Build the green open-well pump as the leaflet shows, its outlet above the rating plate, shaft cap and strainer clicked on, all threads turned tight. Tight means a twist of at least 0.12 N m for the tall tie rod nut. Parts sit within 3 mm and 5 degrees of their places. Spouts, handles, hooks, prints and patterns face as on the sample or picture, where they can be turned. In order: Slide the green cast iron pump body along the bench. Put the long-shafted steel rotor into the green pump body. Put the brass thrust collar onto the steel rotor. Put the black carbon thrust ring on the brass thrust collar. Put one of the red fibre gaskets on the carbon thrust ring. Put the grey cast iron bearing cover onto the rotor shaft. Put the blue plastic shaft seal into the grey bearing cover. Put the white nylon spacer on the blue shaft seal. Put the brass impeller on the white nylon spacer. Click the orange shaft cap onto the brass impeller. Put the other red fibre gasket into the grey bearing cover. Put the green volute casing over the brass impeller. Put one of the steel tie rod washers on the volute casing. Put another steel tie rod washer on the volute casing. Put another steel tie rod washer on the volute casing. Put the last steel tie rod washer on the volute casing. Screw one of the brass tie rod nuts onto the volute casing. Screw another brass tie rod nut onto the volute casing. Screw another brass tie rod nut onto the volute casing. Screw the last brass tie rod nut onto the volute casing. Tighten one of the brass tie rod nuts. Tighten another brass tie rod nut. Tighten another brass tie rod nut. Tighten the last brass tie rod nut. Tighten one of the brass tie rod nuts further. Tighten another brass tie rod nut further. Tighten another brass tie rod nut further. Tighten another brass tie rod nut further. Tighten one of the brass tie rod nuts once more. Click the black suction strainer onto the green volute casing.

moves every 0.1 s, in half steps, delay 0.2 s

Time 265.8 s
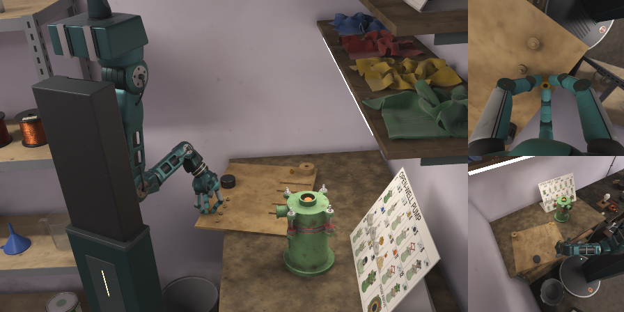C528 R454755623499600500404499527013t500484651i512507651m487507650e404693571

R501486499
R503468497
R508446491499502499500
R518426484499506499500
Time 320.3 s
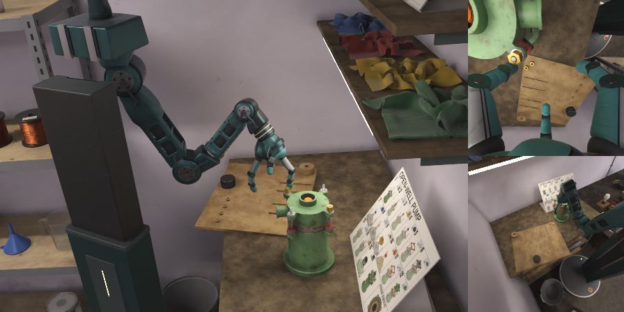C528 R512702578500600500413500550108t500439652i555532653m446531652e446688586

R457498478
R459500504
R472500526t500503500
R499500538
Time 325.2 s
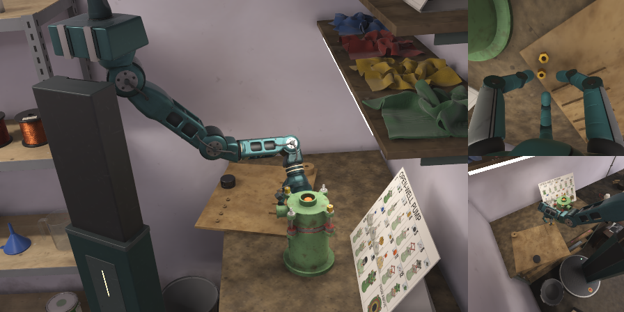C528 R532749596500600500475500597043t500468652i525514652m475514652e466675598

hold
hold
hold
R499512499
R499524499499500501500
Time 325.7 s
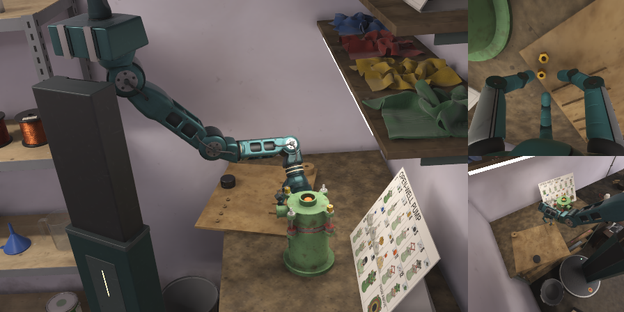C528 R533749596500600500475500597044t500470652i527515652m474515653e466675598

R499526499
R500522500
R500516500
R500510500
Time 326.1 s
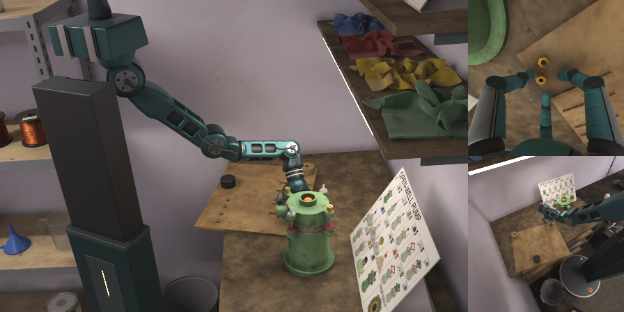C528 R532754596500600500475500597044t500470652i527515652m474515653e468673599

hold
hold
Rt500502500i498499500m502499500
Rt500508500i493496500m507496500
Rt500512500i490494500m510494500
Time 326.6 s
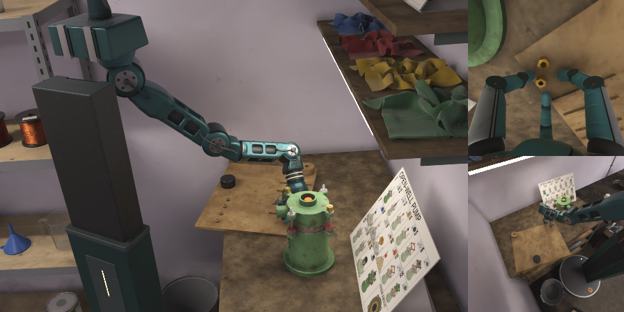C528 R532755596500600500475500597044t500470652i527515652m474515652e469672599

Rt500512500i490494500m510494500
Rt500512500i489494500m511494500
Rt500502499i497498499m504498499
Rt500506497i492495496m508495496
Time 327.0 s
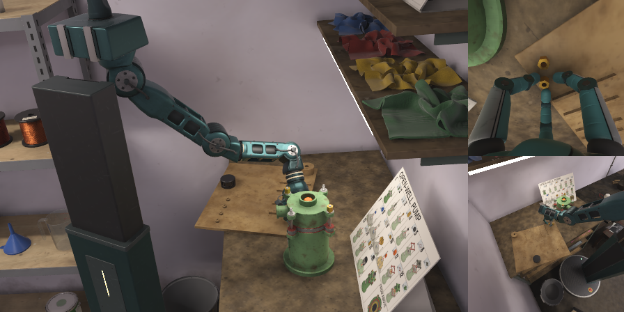C528 R532755596500600500475500597023t500481653i518510653m482510653e469672599

Rt500509495i488493493m512493493
R500498500t500510496i487492493m513493493
R500484500
R500468500t500509496
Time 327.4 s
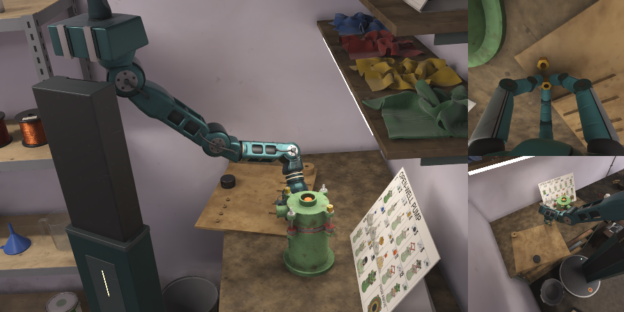C528 R532755596500600500475500597012t500486651i513507652m488507652e469672599

R503446500
R504426496500502500500
R508408491
R510400487
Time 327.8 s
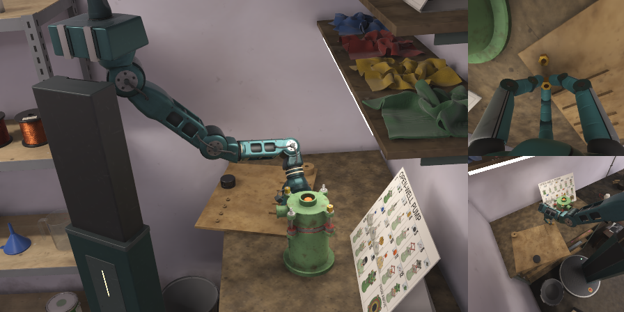C528 R532749596500600500475500597011t500487652i512507651m488507652e466675598

R514396483500502500500
R520398477
R523402472
R525404463499498501500
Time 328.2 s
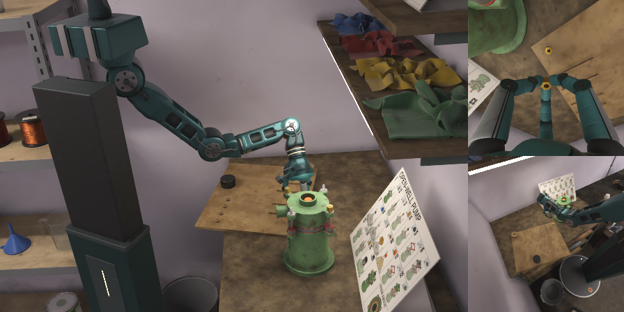C528 R535728594500600500477500597011t500487652i512507651m488507652e466675597

R527408456500496503500
R531412449501494501500
R534420440500492500500
R534428435500490500500
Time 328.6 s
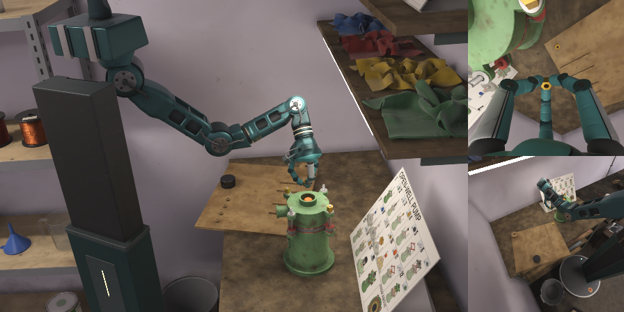C528 R540708586500600500476500597011t500487652i512507651m488507652e473669594

R532444436500490500500
R529462442500490500500
R521486459499492499500
R513504476499494499500
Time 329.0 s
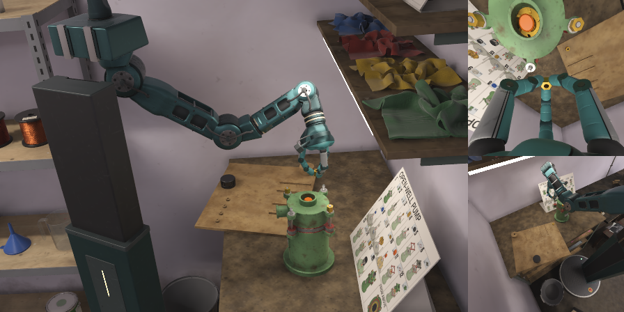C528 R547693574499600500470500595011t500487652i512507651m488507652e481661588

R504508490
hold
hold
hold
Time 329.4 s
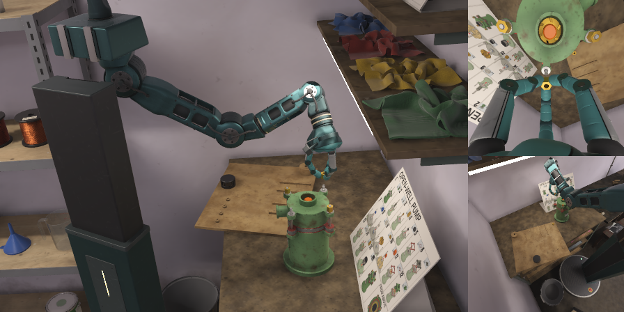C528 R550692567500600500465500594011t500487652i512507651m488507652e483658584

hold
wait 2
R500502500
R500508500
R500512500
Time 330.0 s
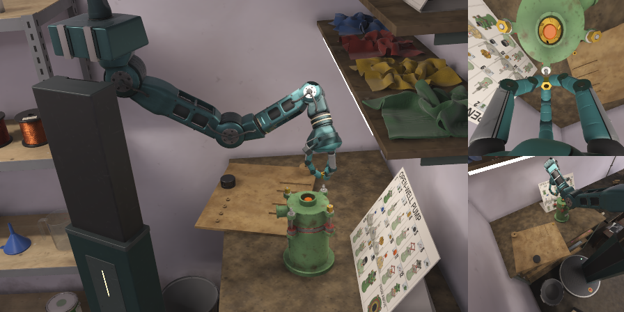C528 R550692567500600500465500594011t500487652i512507651m488507652e482658585

R499512499499500499500
R499510499
R500510500
R500510500
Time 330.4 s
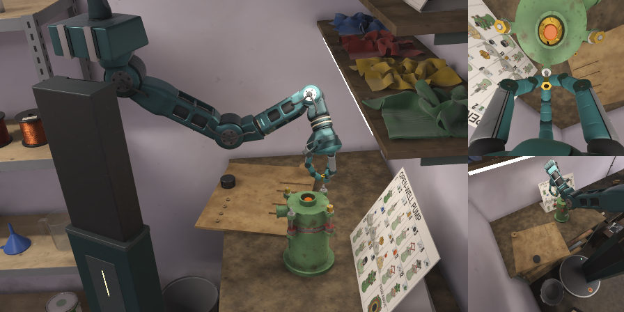C528 R550695567500600499465501594011t500487652i512507651m488507652e482660585

R499512501
R499512501
R500510500
R500508500
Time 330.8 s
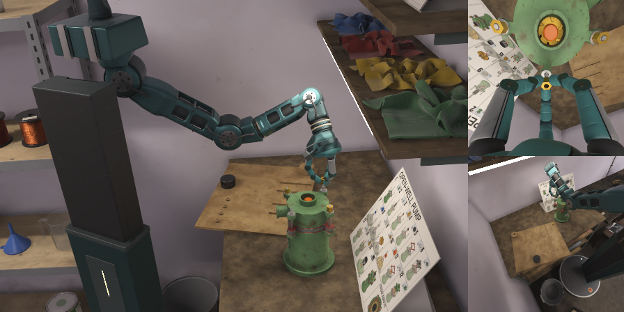C528 R550697567500600499465501594011t500487652i512507651m488507652e481660585

R500506500
R500506500
R500508500
R499510499
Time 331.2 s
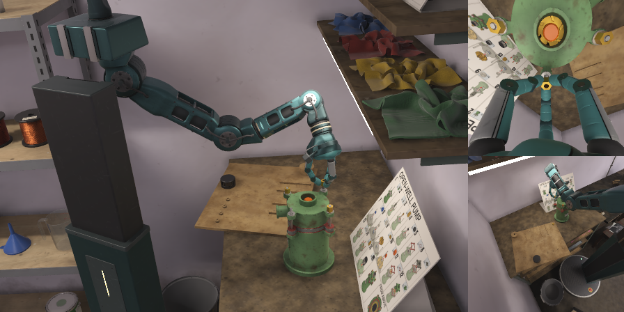C528 R550699567500600499465501594011t500487652i512507651m488507652e481661585

R500510500
R500510500
R499510501
R499510501
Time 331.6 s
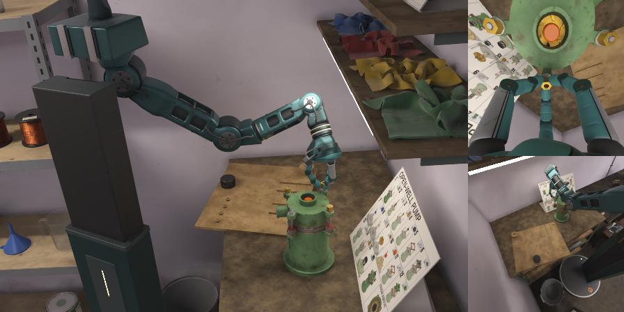C528 R550701567500600499465501594011t500487652i512507651m488507652e480661585

hold
hold
R500502500501500501500t500507496i491495495m509495495
R501500501t500503499i497498499m503498499
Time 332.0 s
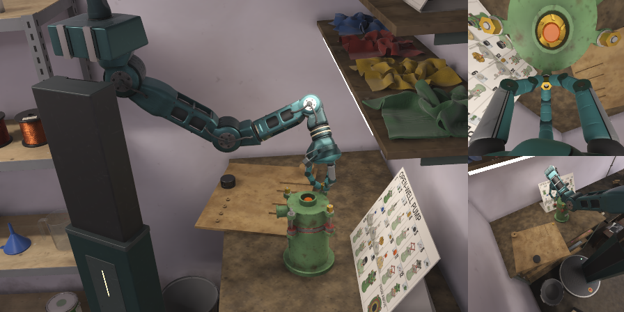C528 R550702567501600499465501594011t500487652i512507651m488507651e480662585

R501500501501500501500t500499500i501500500m499500500
Rt500499500m499501500
R499498501t500498500i501501500m498501500
R500494503t500498500i502501500m498501500
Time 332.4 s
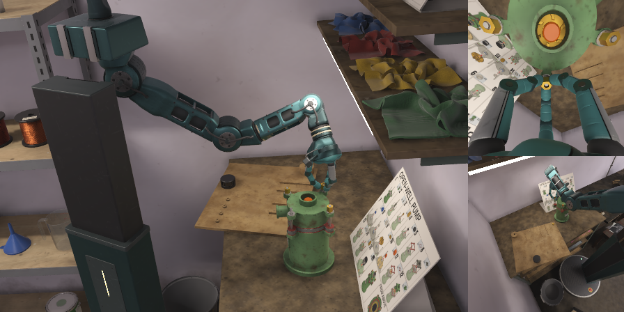C528 R550702567500600500465500594014t500485652i514508652m487508652e480661584

R499492507t500494500i505503500m495503500
R496494513t500487500i510506500m490506500
R493498518t500484500i514508500m486508500
R492498523t500483500i516509500m484509500
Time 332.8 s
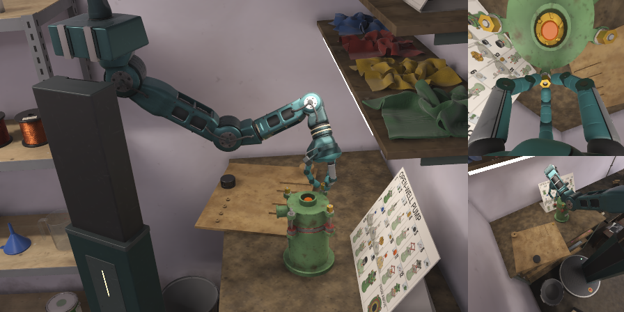C528 R550701568500600500465500594023t500480652i517510652m483510652e480661585

R489500525t500483500i516509500m484510500
R490500527500502500500t500483500i516509500m484509500
R490504527t500483500i516509500m484509500
R487506527t500483500i516509500m484509500
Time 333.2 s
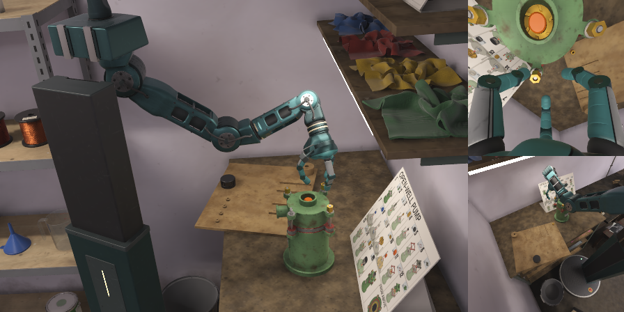C528 R548701573500600500465500594066t500458652i536521652m465520652e479663587

R472508528t500487500i512507500m488507500
R459506530
R469504534
R493500538
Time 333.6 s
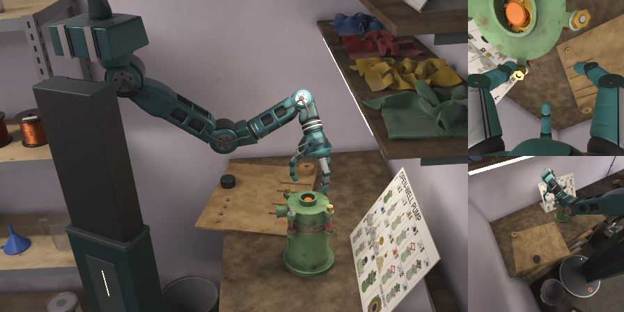C528 R544702578500600500466500594108t500436652i553531652m447530652e477666590

R521500530
R544500515
R552498496t500500501
R541500473t500496500
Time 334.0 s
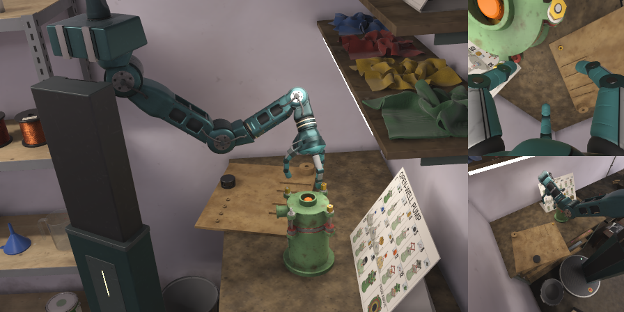C528 R542702585499600500467500594107t500440652i555531652m446531652e475667593

R510502462t500494500
R479500465t500494499
R459498485t500498499
R452498506t500501500
